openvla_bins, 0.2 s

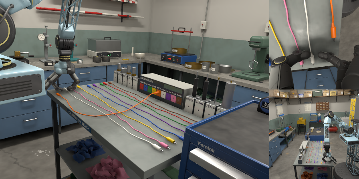R -409 5 1220, -8 96 28, -88 7 -48, 23, tips 0 -24 157, 30 124 157, 0 22 160, -30 124 157. Base. Camera 1242, 6 -95 -29

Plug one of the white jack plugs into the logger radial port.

128 128 128 128 128 128 36 128 129 129 128 128 128 128 128 128 128 128 128 128 128 128
